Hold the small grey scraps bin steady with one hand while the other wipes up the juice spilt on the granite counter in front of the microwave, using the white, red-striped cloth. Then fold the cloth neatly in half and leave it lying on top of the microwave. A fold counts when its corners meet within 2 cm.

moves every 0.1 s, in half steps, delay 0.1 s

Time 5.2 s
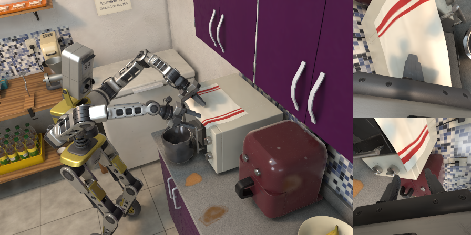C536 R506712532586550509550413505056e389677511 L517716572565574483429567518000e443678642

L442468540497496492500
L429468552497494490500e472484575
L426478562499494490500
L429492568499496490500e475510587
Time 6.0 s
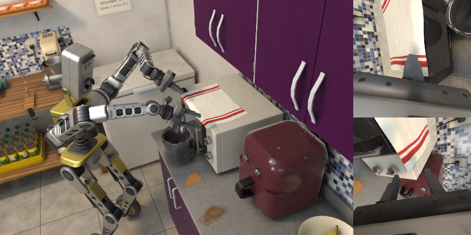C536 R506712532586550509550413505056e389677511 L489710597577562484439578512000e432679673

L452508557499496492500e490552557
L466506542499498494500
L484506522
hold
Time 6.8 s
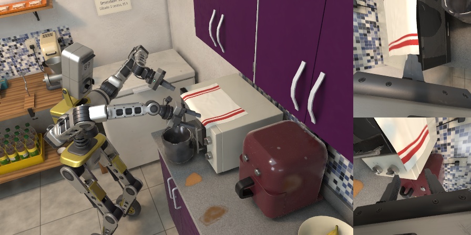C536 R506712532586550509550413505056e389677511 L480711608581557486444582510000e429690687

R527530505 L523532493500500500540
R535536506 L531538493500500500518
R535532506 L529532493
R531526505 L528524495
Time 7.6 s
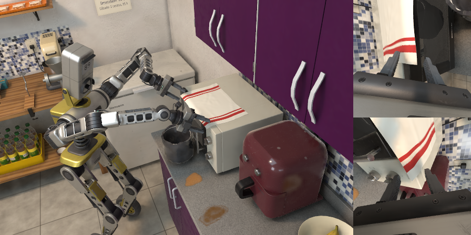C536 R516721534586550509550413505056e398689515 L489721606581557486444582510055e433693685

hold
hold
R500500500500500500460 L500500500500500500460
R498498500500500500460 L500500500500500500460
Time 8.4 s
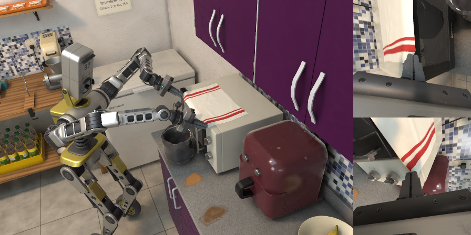C536 R516721534586550509550413505002e398689515 L489721606581557486444582510001e433693685

hold
hold
R497486492 L499486492
R492470483502502498500 L496470482500502498500
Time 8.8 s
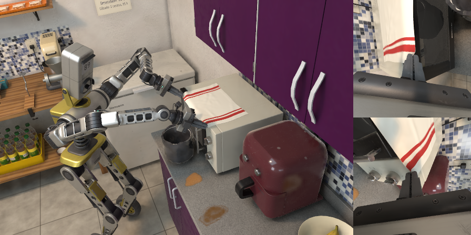C536 R516721534586550509550413506002e398689515 L489721606581557486444582510001e433693685

R487454473502504496500 L493456473499504494500e498468480
R485448469500504496500 L493448469499504494500
R486446463500504496500 L494446462500504496500
R487446455502506496500 L495448456500504496500
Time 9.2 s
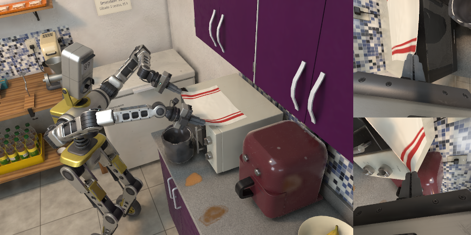C536 R514711528588548507548412504002e395685512 L488711600582554484447584511001e433688681

R484448441501508494500 L498446442498506496500
R482444429499508492500 L500444428498508496500
R481442418499510492500 L501444415500510496500
R480442412499512490500 L502444409500510496500e502456423
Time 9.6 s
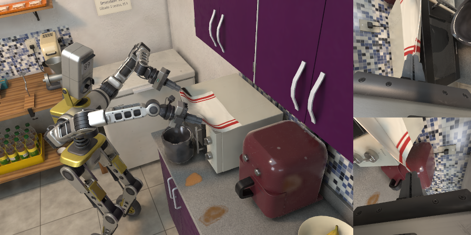C536 R510699515590544502544410501002e390681507 L488699587583552479449585512001e434680671

R480442410501512490500 L502442407500510498500
R480442410501512490500 L502442407500510496500
R483450413499512490500 L506454407498510496500
R485460419499512492500 L510470408498510496500
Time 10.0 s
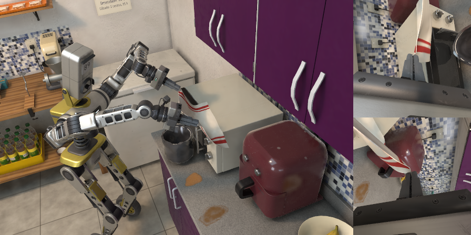C536 R506687496593537494537407498002e385680500 L488687567582551473452586516001e435672654

R490474427499512494500 L516490408497510494500
R495490432499510494500 L524508407497512494500
R499504436499510494500 L530526406497512494500
R502510439499510494500 L534538406497512492500
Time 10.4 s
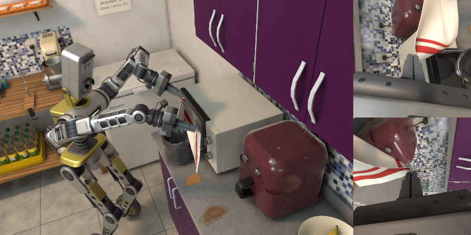C536 R504683480594533487532405495002e383682497 L492686547581548466456588518001e437671638

R502510443499510494500 L534544406497512492500
R502514443499510494500 L534544408495514492500e509532431
R504516447500510496500 L533548414495514492500
R505524455500508498500 L534556420495512490500
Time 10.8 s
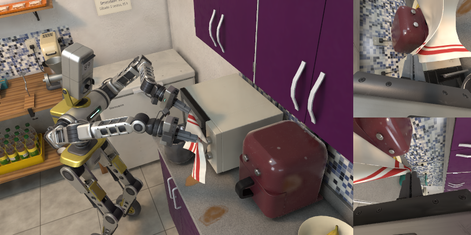C536 R505685468594529480528404494002e384686494 L500695527580543458462590520001e440677622

R507530467500508500500 L535568428495510490500
R507536473500506500500 L533576436495510490500
R510540481500506500500 L534582444495510492500
R510546483500506502500 L535588448495510492500
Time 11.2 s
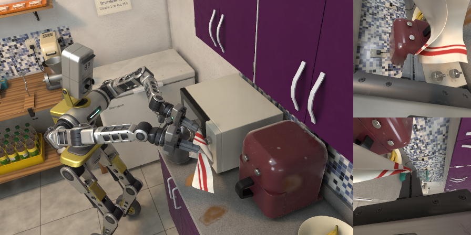C536 R506692461592529475528404492002e387690494 L507710511579537450469593519001e442688609

R512548485500506504500 L535590448495510490500
R510546485 L531588448495510492500
R504544485500504502500 L516582458
R498542482502504502500 L499576468500504498500
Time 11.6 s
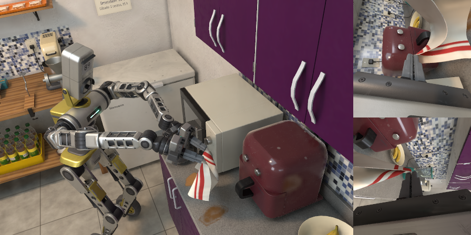C536 R508702457591531472529405491002e390695494 L514729500577531444474595518001e442704598

R494544481502502504500 L480572478502502502500
R492544481503500506500 L468572483505500506500
R490544481503500506500 L462570484505498508500
R488546481501500506500 L462570484505498508500
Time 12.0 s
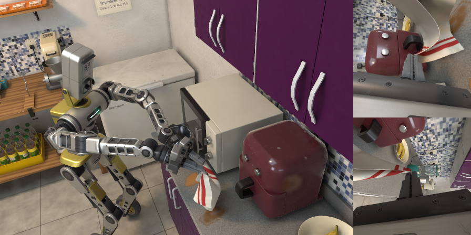C536 R507711453589534471532406489002e390698492 L509744495575534444472594521001e440713593

R488546481501500506500 L463568488505498508500
R488546481503500506500 L461566490507498507500
R490544485502500504500 L463558494507498507500
R493540489502500504500 L465550496505496508500
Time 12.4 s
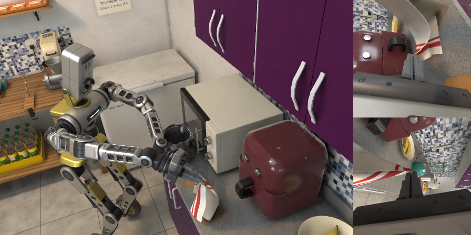C536 R505721449588538471536407488002e388702489 L500759493574541447467591524001e438719589

R493540491503500506500 L470546501505496508500
R493540491503500506500 L468544501507496507500
R491540491503500506500 L468544503507496509500
R491542493501500506500 L466544504505496510500
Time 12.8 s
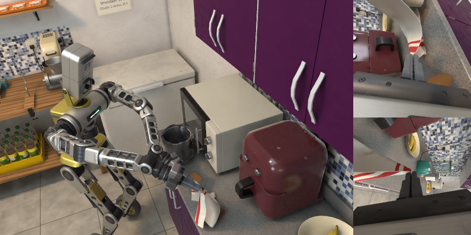C536 R503730447587542472539409487002e387705487 L493769493573547451461588526001e437722587

R493542493501500506500 L466542506505496510500e493504491
R493540493503500506500 L466542504507496507500
R493536493503500506500 L470536503507498507500
R495530494 L476532503505498508500
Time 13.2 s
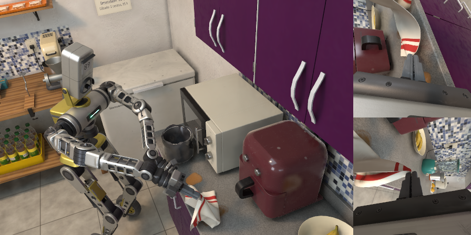C536 R501738446585545473543411486002e387708485 L486778493571554455455584529001e435724586

R498516498500500502500 L490516503
hold
hold
R500500500
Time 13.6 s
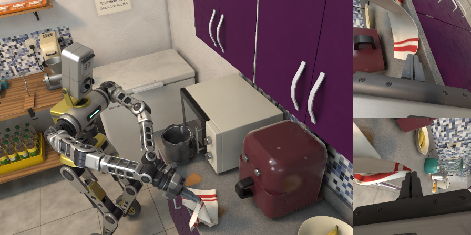C536 R501742445584547473545412486002e387710485 L484781494570556456452583530001e434725585

L500500500
hold
hold
hold
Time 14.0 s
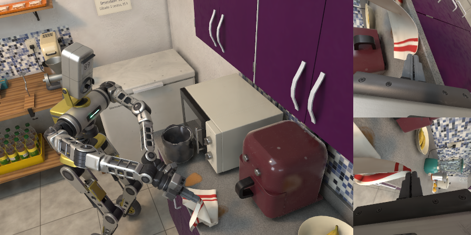C536 R501742445584547473545412486002e387710485 L484781494570556456452583530001e434725585

hold
hold
hold
L500500500500500500539
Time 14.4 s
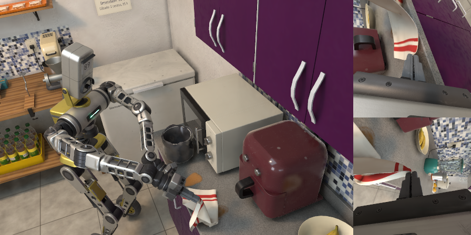C536 R501742445584547473545412486002e387710485 L484781494570556456453583530001e434725585

hold
hold
hold
L492498505
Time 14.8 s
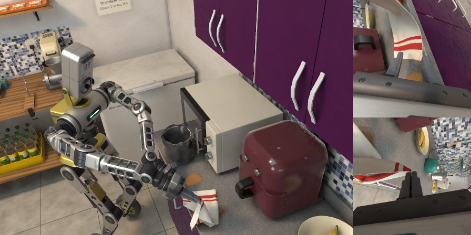C536 R501742445584547473545412486002e387710485 L484781494570556456453583530040e434725585

L477494514
L464488524500500502500
L457480531503500506500
L454468539507500511500
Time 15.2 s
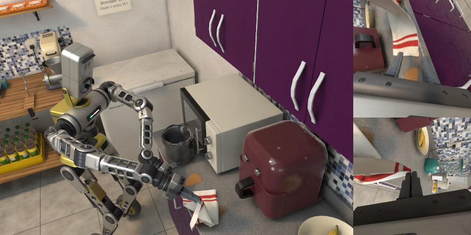C536 R501742445584547473544412486002e387710485 L479779498570557456452582530040e437722588

L447452550514500521500
L440440559519500528500
L436434561522502532500
L439434567522502532500
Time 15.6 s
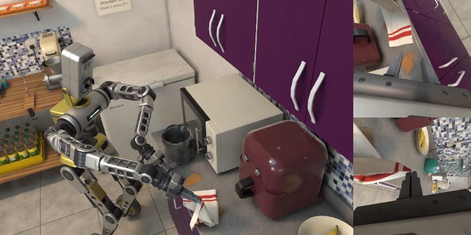C536 R501742445584547473544412486002e387710485 L467768508560571462440570538040e442709596

L450436574519502530500
L465440582519502530500
L480444591521502530500
L488446598521504530500
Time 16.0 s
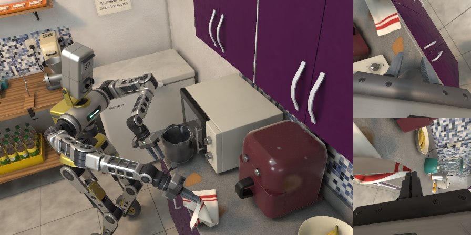C536 R501742445584547473544412486002e387710485 L457755525542587473427550547040e446698608

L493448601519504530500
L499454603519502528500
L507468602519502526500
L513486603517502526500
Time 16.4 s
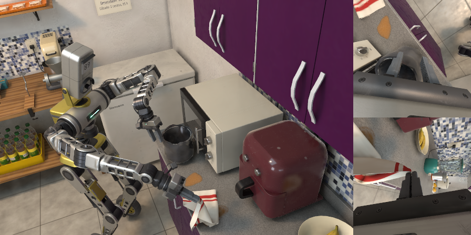C536 R501742445584547473544412486002e387710485 L456745546523596484421528554040e450694625

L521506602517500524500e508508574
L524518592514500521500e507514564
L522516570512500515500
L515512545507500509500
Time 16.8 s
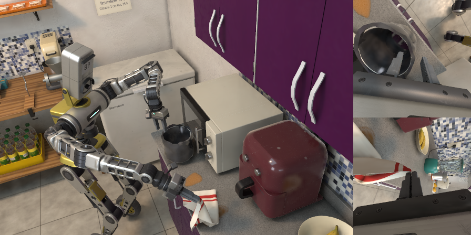C536 R501742445584547473545412486002e387710485 L460746566507600494418509557040e452695640

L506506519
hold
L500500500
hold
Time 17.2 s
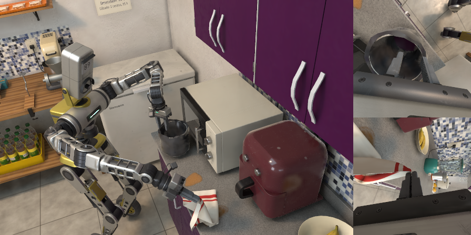C536 R501742445584547473545412486002e387710485 L462747570504600497418506557040e452697644

L497500506
L492500521
L486502538
L481504550
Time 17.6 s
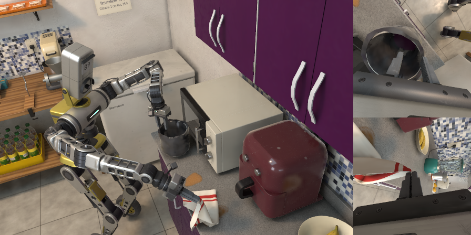C536 R501742445584547473545412486002e387710485 L460747573505600497418506557040e452697646

L481510548
L487520534
L494532517
L499542506
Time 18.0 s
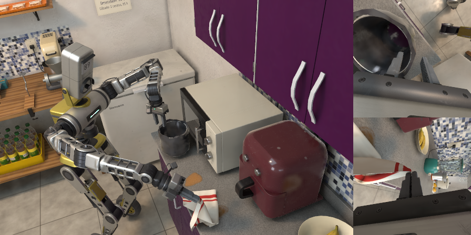C536 R501742445584547473544412486002e387710485 L457750582505600496418506557040e451699655

L500544500
L500540498
L500528500
L500514500
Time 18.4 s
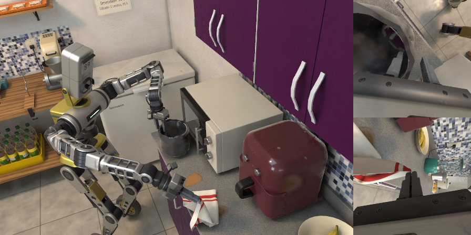C536 R501742445584547473545412486002e387710485 L457759582504600497418505557040e452703656

hold
hold
hold
R500500500502500500507 L502500500500500500497
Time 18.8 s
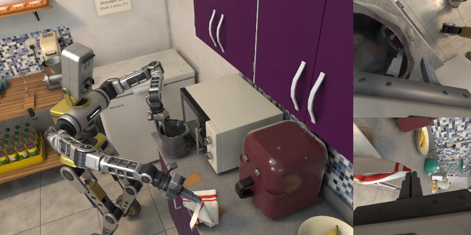C536 R501742445584547473545412486002e387710485 L457760582504600497418506557040e452704656

R500500504 L504500498
R505498524500494502500 L504500498500500500497
R509492547498488504500
R514486577500482504500 L500500500500500500497
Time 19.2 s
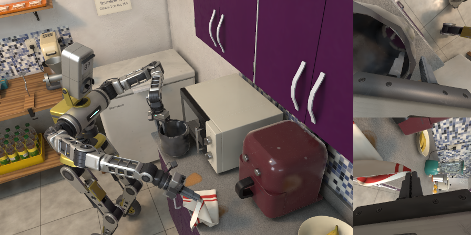C536 R502741448584548476546412487002e387710485 L458760582504600497418506557034e452704656

R519486601503478506500
R520488611503474508500 L500500500500500500497
R520494611501472508500
R517510605501474506500 L500500500500500500497
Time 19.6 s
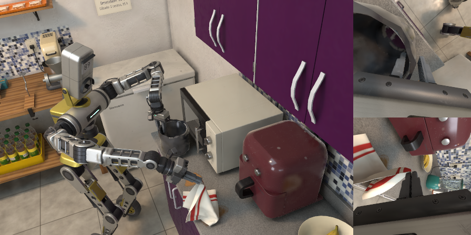C536 R505739469585552490551414494002e387705486 L458760582504600497418506557028e452704656

R517530601501476508500e518504520
R514552595499476510500e522516522 L500500500500500500497e498492498
R512566589499476510500e524528520
R509576586501476510500 L500498500500500500497
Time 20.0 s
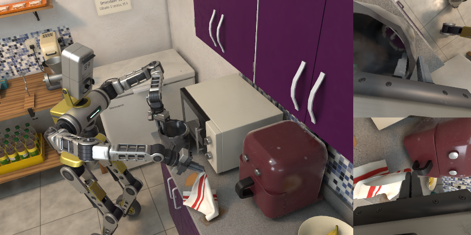C536 R509746491582557505557418504002e391706490 L458760582504600497418505557022e452703656

R509578582499476510500
R505578570499478510500 L500500500500500500497
R500578558497480510500
R495582549497480510500 L500500498500500500497
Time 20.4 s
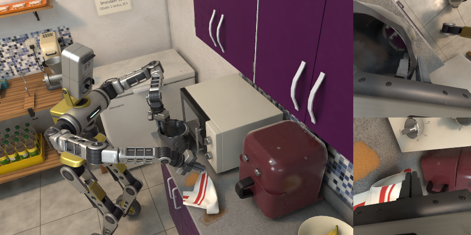C536 R510763507575563518561422515002e396716495 L458760582504600497418505557016e452703656

R493584547497480510500
R487578546497480508500 L502500500500500500497
R477566553497478508500
R468546562497474506500
